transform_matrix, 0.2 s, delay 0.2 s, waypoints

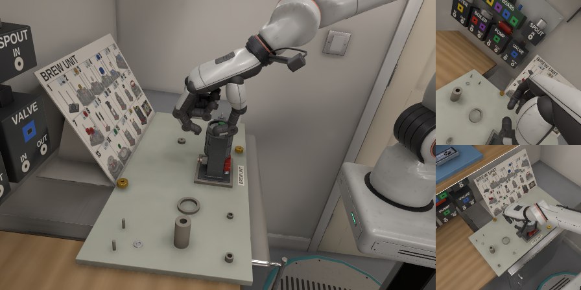R 572 144 1025, 3 0 -100, 98 20 3, 9, tips 25 45 154, 25 88 157, 9 61 105, -14 57 94, -30 56 85. Base. Camera 497 716 1342, 7 -86 -51, -98 -15 12
matrix: -0.202 0.979 0.032 0.572 0.979 0.202 -0.001 0.144 -0.008 0.031 -0.999 1.025; gripper: 0.009; thumb: 0.025 0.045 0.154; index: 0.025 0.088 0.157; middle: 0.009 0.061 0.105; ring: -0.014 0.057 0.094; little: -0.030 0.056 0.085
base: 0.000 0.000 0.000

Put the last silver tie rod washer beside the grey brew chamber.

matrix: -0.068 0.997 0.038 0.618 0.998 0.068 0.000 0.242 -0.002 0.038 -0.999 1.015; gripper: 0.008; ring: -0.014 0.057 0.093; little: -0.029 0.055 0.084
